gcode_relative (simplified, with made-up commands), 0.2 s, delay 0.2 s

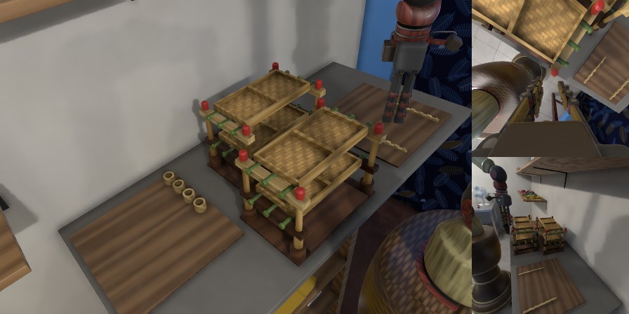R 324 -178 314, 0 -1 -100, 57 -82 1, 35. Base. Camera 25 516 811, 60 -44 -67, -66 -74 -10

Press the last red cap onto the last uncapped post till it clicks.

G91 G1 X-23.6 Y0.7 Z7.3 A0.0 B0.0 C0.0 S59.6
